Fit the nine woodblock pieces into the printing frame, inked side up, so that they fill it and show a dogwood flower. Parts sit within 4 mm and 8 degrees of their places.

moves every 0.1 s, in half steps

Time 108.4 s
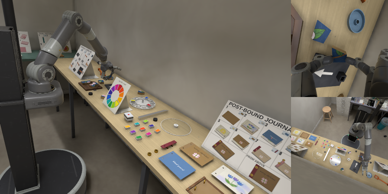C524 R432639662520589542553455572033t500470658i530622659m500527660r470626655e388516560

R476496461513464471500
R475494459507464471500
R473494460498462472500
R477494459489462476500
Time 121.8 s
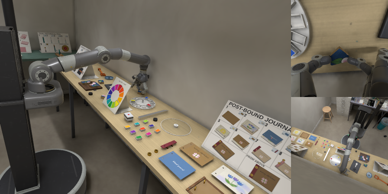C524 R510652625499600501449499586044t500465658i530617664m500533661r470610669e437568560

R503500499
Rt500508497i500500499m500487495r500508495
Rt500509497i500499500r500506496
Ri500506495r500504497
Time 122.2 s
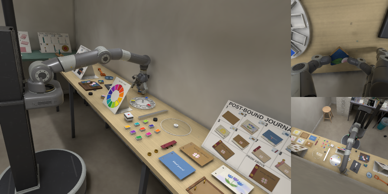C524 R510652625499600501449498586044t500465658i530613666m500533660r470611668e437568560

Ri500509493r500504497
Ri500509493r500504497
Ri500509493r500505496
Rr500504497
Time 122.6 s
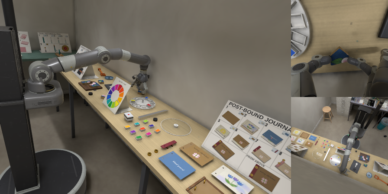C524 R510652625499600501449498586044t500465658i530623659m500533660r470616665e437568560

Rr500504497
Ri500502498r500505496
hold
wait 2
R500492500
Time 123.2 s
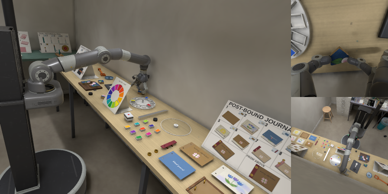C524 R510652625499600501449498586044t500465658i530626656m500533660r470621660e437568560

R498482499500502500500
R498468499
R496460501501506498500
R484462503504516495500
